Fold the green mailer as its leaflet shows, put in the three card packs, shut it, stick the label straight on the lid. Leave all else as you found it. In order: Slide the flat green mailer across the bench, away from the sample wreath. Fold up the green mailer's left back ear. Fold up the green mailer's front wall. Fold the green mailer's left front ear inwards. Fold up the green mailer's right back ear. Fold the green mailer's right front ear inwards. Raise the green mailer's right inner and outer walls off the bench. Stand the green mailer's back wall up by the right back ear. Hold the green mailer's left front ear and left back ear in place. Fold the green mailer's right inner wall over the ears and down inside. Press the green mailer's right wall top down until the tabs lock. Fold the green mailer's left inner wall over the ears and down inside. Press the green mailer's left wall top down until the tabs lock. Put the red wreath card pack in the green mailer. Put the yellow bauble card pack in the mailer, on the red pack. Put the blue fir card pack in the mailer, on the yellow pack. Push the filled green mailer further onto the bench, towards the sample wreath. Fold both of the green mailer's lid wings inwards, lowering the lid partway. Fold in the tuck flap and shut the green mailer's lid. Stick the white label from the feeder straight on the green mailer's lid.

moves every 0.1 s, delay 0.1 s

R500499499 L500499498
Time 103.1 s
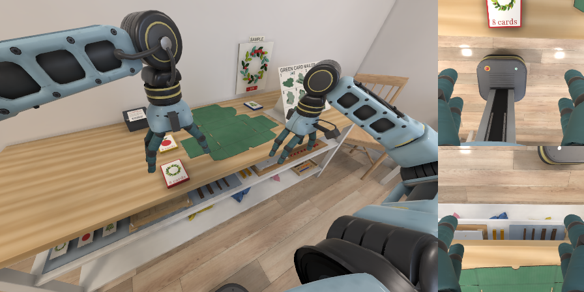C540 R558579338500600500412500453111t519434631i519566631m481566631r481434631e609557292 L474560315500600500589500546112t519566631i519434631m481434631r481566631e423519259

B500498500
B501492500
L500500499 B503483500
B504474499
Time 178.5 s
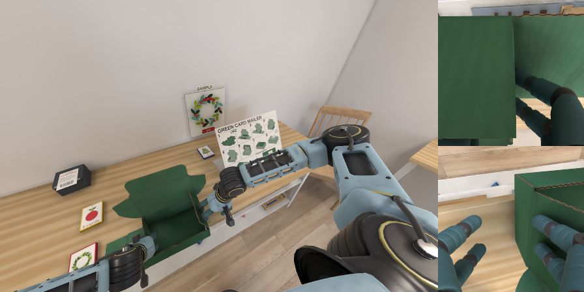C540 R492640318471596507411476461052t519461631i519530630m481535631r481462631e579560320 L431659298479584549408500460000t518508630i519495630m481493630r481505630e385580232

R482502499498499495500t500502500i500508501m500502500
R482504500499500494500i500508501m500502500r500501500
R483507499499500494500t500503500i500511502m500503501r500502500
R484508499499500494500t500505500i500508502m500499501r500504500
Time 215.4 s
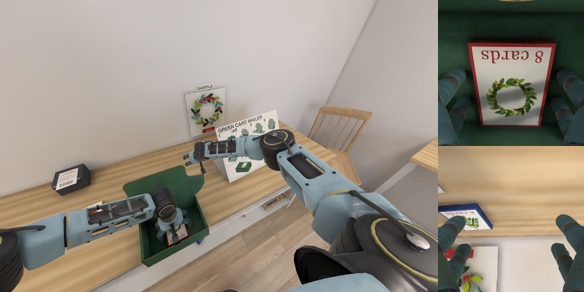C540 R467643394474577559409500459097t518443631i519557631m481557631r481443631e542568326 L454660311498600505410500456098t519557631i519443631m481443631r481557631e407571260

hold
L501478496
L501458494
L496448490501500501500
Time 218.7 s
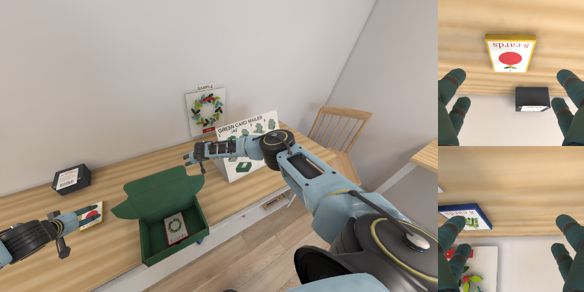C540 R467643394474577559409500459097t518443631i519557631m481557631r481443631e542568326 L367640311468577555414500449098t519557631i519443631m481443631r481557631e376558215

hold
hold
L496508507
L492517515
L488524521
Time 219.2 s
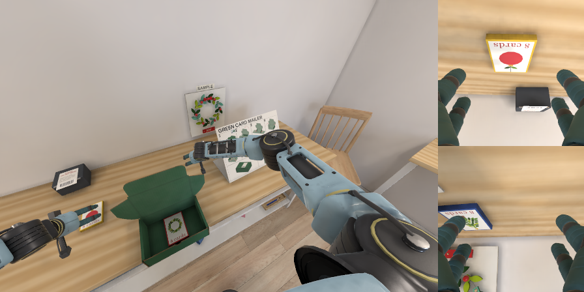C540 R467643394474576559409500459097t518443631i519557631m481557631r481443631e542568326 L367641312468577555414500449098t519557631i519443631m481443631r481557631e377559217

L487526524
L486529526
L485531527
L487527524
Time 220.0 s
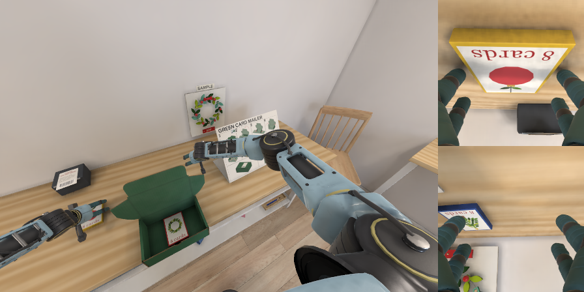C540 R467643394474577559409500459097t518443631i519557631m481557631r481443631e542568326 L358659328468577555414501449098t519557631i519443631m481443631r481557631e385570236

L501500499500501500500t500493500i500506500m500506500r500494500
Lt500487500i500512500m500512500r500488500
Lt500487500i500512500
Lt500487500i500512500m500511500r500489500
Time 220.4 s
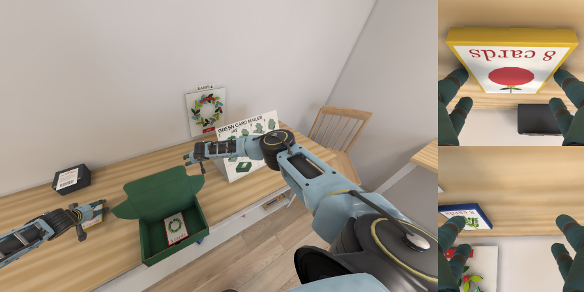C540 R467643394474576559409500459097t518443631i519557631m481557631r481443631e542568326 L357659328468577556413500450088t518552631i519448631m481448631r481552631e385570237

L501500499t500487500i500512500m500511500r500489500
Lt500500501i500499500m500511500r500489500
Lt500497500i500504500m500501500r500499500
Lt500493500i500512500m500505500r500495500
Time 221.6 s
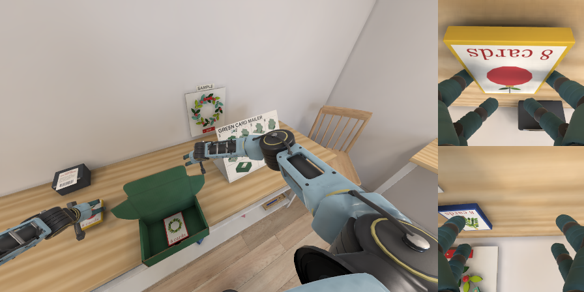C540 R467643394474577559409500459097t518443631i519557631m481557631r481443631e542568326 L358655328468577556413501450073t518543631i519453631m481477629r481523629e384567236

hold
hold
hold
L517496484500502500500
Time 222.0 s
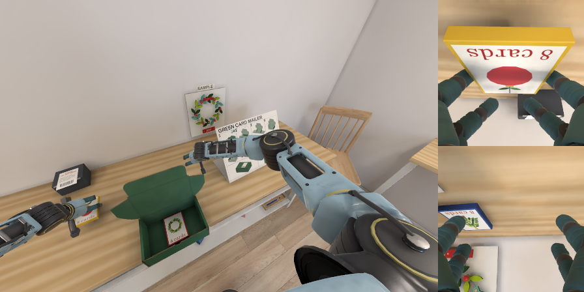C540 R467643394474576559409500459097t518443631i519557631m481557631r481443631e542568326 L357649328468577556413501450073t518543631i519453631m481477629r481523630e382564234

L534493468499505500500
L546491457499507500500
L549491455499508500500
L549492455499508499500
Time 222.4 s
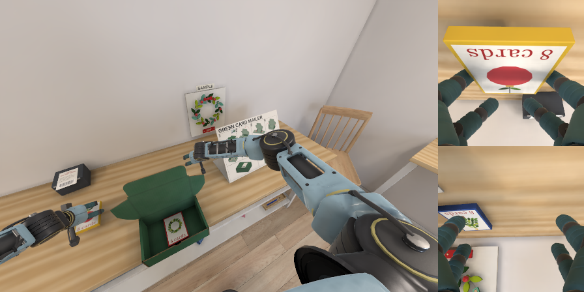C540 R467643394474577559409500459097t518443631i519557631m481557631r481443631e542568326 L366647319471577556411500454073t518543631i519453631m481477629r481523630e379562224

L550492456499508499500
L551491458499508499500
L552490462499507499500
L555488468499503499500
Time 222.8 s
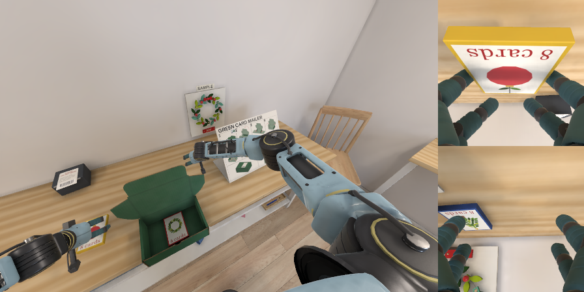C540 R467643394474577559409500459097t518443631i519557631m481557631r481443631e542568326 L386644302477578558407500463073t518543631i519453631m481477629r481523630e376561207

L558486475499498499500
L561483482499494499500e501502518
L562482489499492499500
L562484496499492500500
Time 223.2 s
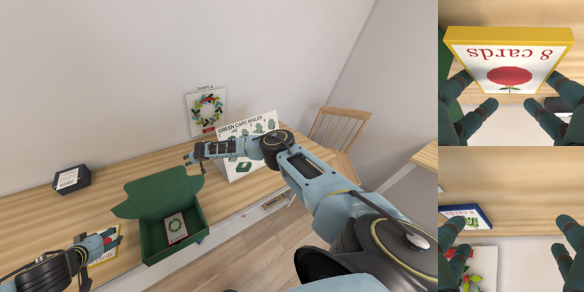C540 R467643394474576559409500459097t518443631i519557631m481557631r481443631e542568326 L403639295477579557407500462073t518543631i519453631m481477629r481523630e376562208

L562487504500494500500
L560490515501497500500
L558494524502499500500e527512566
L557497531502500501500
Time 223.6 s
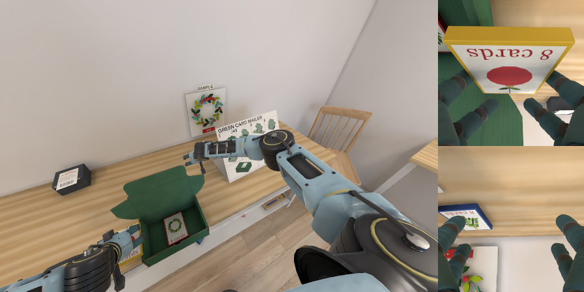C540 R467643394474577559409500459097t518443631i519557631m481557631r481443631e542568326 L424635295472579555411500455073t518543631i519453631m481477629r481523630e379565226

L557501533502501501500
L551509532502502501500
L542520528
L530534522e532522525
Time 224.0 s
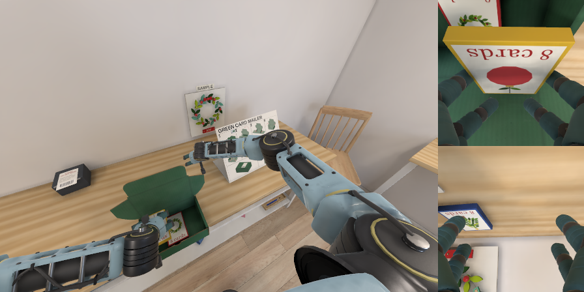C540 R467643394474577559409500459097t518443631i519557631m481557631r481443631e542568326 L444635306471577557411500455073t518543631i519453631m481477629r481523630e392571247

L520544516e527523516
L511542509e519520508
L504533503
L500521500
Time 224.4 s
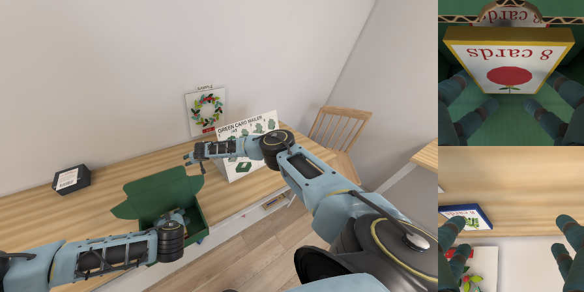C540 R467643394474577559409500459097t518443631i519557631m481557631r481443631e542568326 L453649314471577557411500455073t518543631i519453631m481477629r481523630e403579255

L499513499t500489500i499517500
Lt500496500i500506500
Lt500501500i500499500m500499500r500501500
Lt500503500i500497500m500497500r500504500
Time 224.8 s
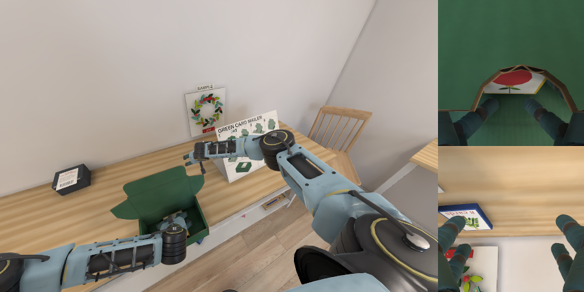C540 R467643394474577559409500459097t518443631i519557631m481557631r481443631e542568326 L453655314472577557410500456074t518543631i519453631m481477629r481523630e405582255

Lt500505500i500496500m500494500r500506500
Lt500516500i500484500m500471502r500529502
Lt500515500i500484500m500469502r500530502
Lt500507500i500492500r500524500
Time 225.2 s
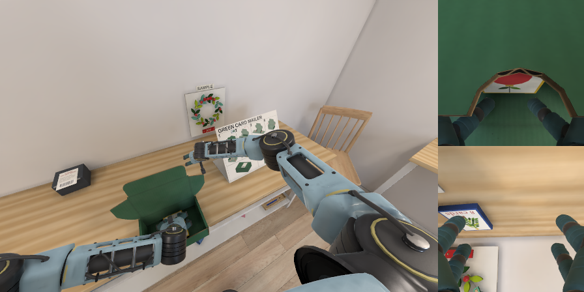C540 R467643394474577559409500459097t518443631i519557631m481557631r481443631e542568326 L453655314472577557410500456089t518551631i519446631m481468630r481532631e404582254

Lt501499500i500502500r500512499
Li500507500m500495499
Li500505500
hold
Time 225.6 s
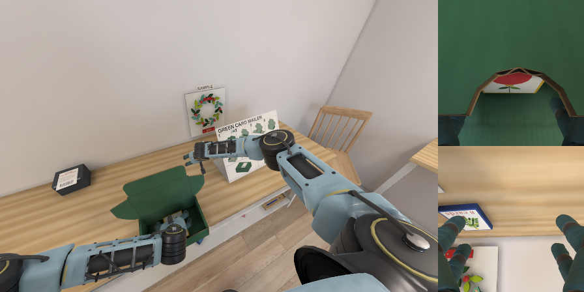C540 R467643394474577559409500459097t518443631i519557631m481557631r481443631e542568326 L453655314472577557410500456101t519558631i519440631m481445631r481556631e404582254

Lm500499500
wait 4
L499500498
hold
hold
hold
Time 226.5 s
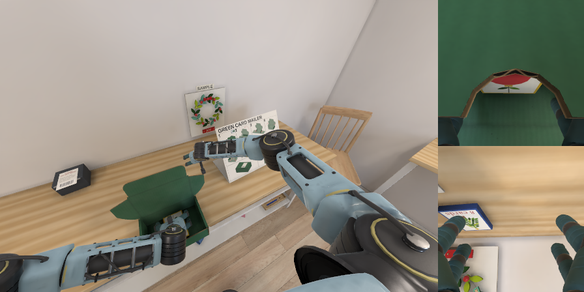C540 R467643394474577559409500459097t518443631i519557631m481557631r481443631e542568326 L453655314472577557410500456098t519557631i519443631m481443631r481556631e404582254

L500478497
L499457495
L495447490497500498500
L487452484493499496500e476471489
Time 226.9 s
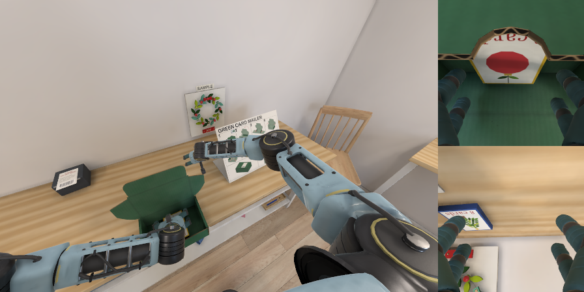C540 R467643394474577559409500459097t518443631i519557631m481557631r481443631e542568326 L453648313472577557410500456098t519557631i519443631m481443631r481556631e402579254

L477461476488499494500
L469468469484499492500
L464473465481499491500
L465477466481499490500
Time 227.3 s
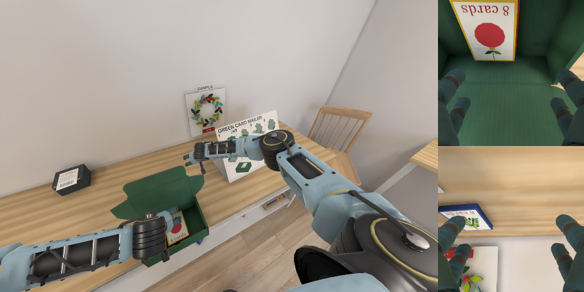C540 R467644394474577559409500459097t518443631i519557631m481557631r481443631e541568326 L446634306477585547410501456098t519557631i519443631m481443631r481556631e392569247

L476484476486499493500
L489492487
hold
hold
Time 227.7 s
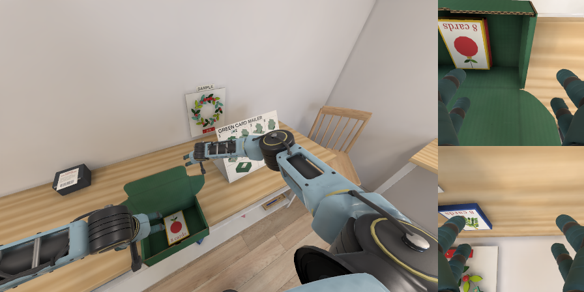C540 R467643394474576559409500459097t518443631i519557631m481557631r481443631e542568326 L437628297485594532411501455098t519557631i519443631m481443631r481556631e384564237

hold
hold
R502499499 B500500501
R504499499 B500500502
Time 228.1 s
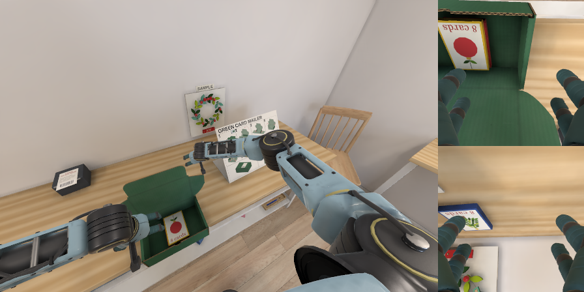C540 R467644394474577559409500459097t518443631i519557631m481557631r481443631e542568326 L437628296485594531411500454098t519557631i519443631m481443631r481556631e383564236

R507499500500501500500 B500500504
R509499500 B500500506
R511499501500502500500 B500500508
R514499501500502500500 B500500509
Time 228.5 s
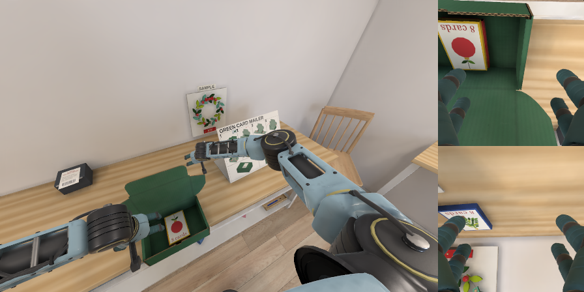C540 R469643394474577559408500460097t518443631i519557631m481557631r481443631e543568326 L437628296485594531411500454098t519557631i519443631m481443631r481556631e383564236

R516499502500503500500 B500500511
R519499502500503500500 B500500512
R521500502500504500500 B500500514
R523500502500504500500 B500500515
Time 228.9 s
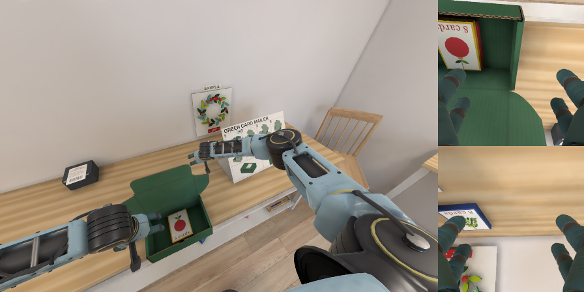C540 R474643395476577560407500463097t518443631i519557631m481557631r481443631e547568326 L437628296485594531411500454098t519557631i519443631m481443631r481556631e383564236

R525500502500504500500 B500500517
R528499503501504500500 B500500518
R529499502500505500500e516495500 B500500519
R530499502500505500500 B500500520
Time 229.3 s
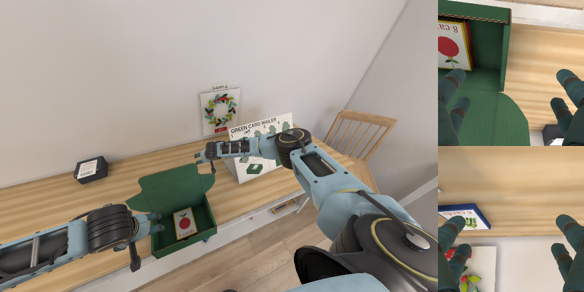C540 R484644397479576561405500468097t518443631i519557631m481557631r481443631e555567327 L437628296485594531411500454098t519557631i519443631m481443631r481556631e383564235

R531499502500505500500 B500500521
R533499501500505499500 B500500522
R535499500500506499500 B500500522
R536499500500506500500 B500500523
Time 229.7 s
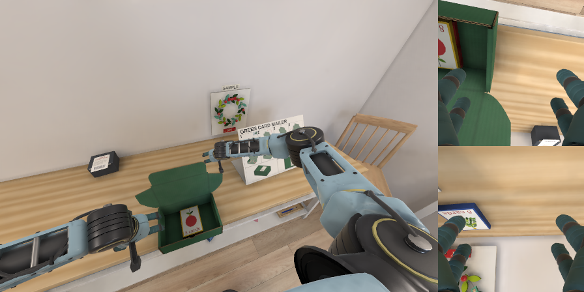C540 R494644397483576562404500473097t518443631i519557631m481557631r481443631e561566326 L437628296485594531411500454098t519557631i519443631m481443631r481556631e383564236

R537499500500506500500 B500500523
R537499499500506500500 B500500524
R537499498500506500500 B500500524
R537499498500506500500 B500500525
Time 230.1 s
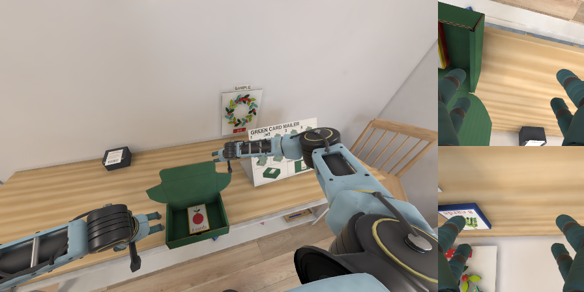C540 R507643398487576563402500480097t518443631i519557631m481557631r481443631e570565324 L437628296485594531411500454098t519557631i519443631m481443631r481556631e383564236

R537499497500506500500 B500500524
R537499496500506499500 B500500524
R537500495500506499500 B500500524
R536500495500506500500e520495490 B500500524
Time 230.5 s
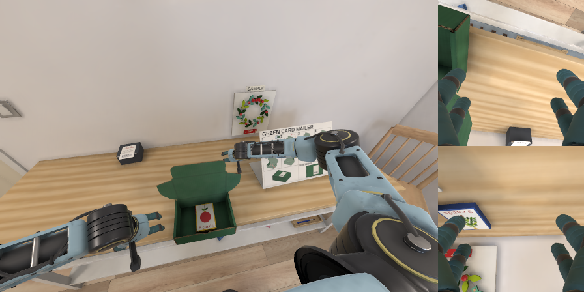C540 R521643397492576564401500487097t518443631i519557631m481557631r481443631e578564320 L437628296485594531411500454098t519557631i519443631m481443631r481556631e383564236

R535499494500506500500e519495490 B500500523
R534499494500506500500e519496489 B500500522
R533499493500505500500e518497489 B500500522
R531499493500505500500 B500500521
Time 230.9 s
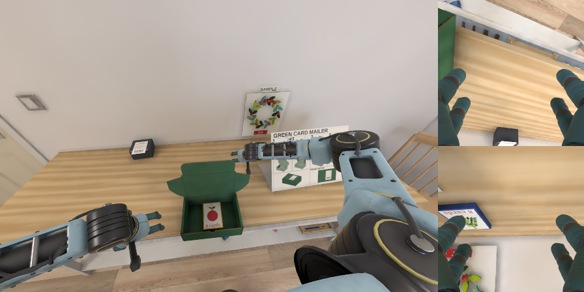C540 R534643395497576565400500495097t518443631i519557631m481557631r481443631e586562316 L437628296485594531411500454098t519557631i519443631m481443631r481556631e383564236

R530499493500505500500 B500500520
R528500493500505500500 B500500519
R527499493500504500500 B500500518
R525499493500504499500 B500500517
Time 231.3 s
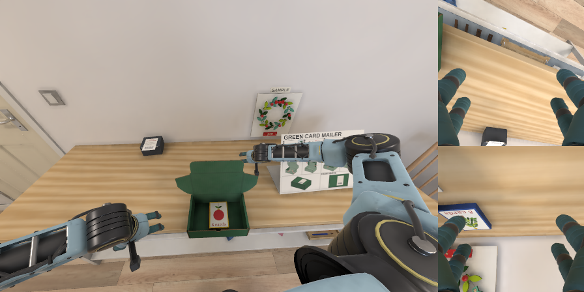C540 R545643393500576565400500501097t518443631i519557631m481557631r481443631e592561312 L437627296485594531411500454098t519557631i519443631m481443631r481556631e383563236

R523499493500504499500 B500500515
R521499493500504500500 B500500514
R518499493500503500500 B500500512
R516499494500503500500 B500500511
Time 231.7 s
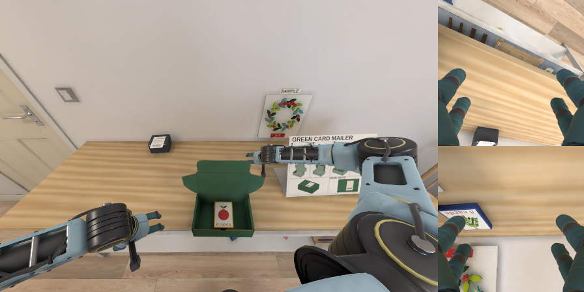C540 R553643391504576564400500506097t518443631i519557631m481557631r481443631e596561308 L437627297485594531411500454098t519557631i519443631m481443631r481556631e383564236

R514499495 B500500510
R512499496500502500500 B500500508
R509499496500502500500 B500500506
R506499496 B500500504
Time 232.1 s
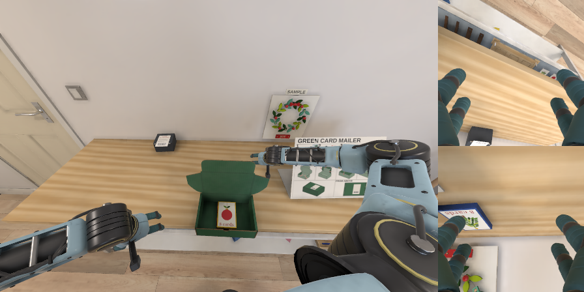C540 R559643390506576564400500509097t518443631i519557631m481557631r481443631e599560305 L437627297485594531411500454098t519557631i519443631m481443631r481556631e383564236

R504499497 B500500503
hold
hold
R501500501
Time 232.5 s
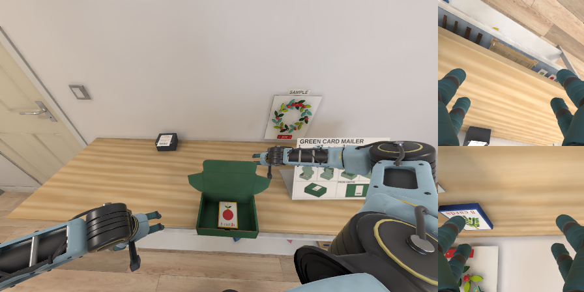C540 R561643389506576564400500510097t518443631i519557631m481557631r481443631e600560304 L437627297485594531411500454098t519557631i519443631m481443631r481556631e383564236

R505503513500503500500
R511506528501507500500
R515509538501509500500
R517510541501510500500
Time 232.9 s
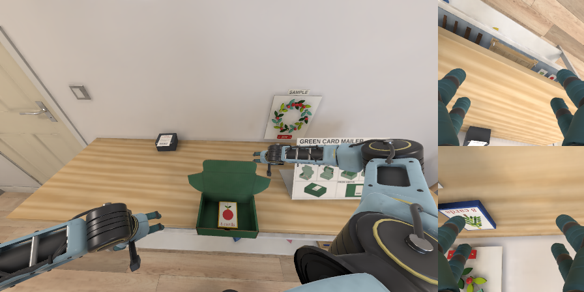C540 R563645395509576564401500515097t518443631i519557631m481557631r481443631e597561307 L437627297484594531411500454098t519557631i519443631m481443631r481556631e383564237

R518510541501510500500
R517512540501509499500
R516516535501507499500
R514520528501505499500
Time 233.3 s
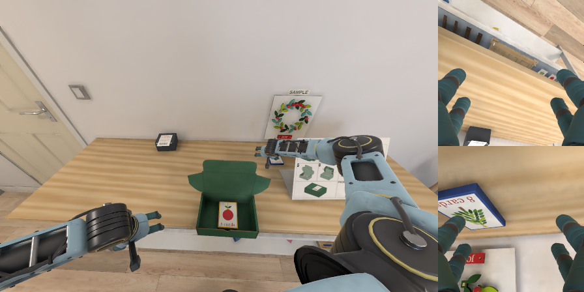C540 R570650410517576563403500526097t518443631i519557631m481557631r481443631e587565315 L437627296485594531411500454098t519557631i519443631m481443631r481556631e383563236

R509518516
R503513506501501500500
R497506500
R491502497
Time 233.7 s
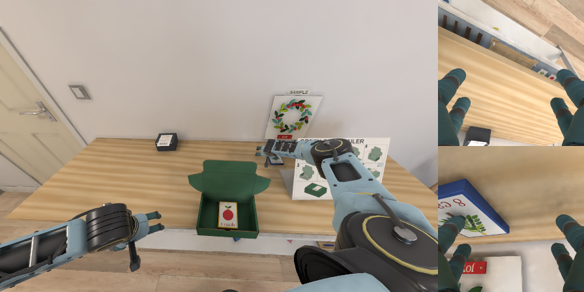C540 R573655416519576562404500529098t518442631i519557631m481557631r481443631e578571319 L437627296485594531411500454098t519557631i519443631m481443631r481556631e383563236

R480502494498499501500
R471502490494499502500t501502501
R466501486492498503500t502504501e493494505
R467501482491498504500
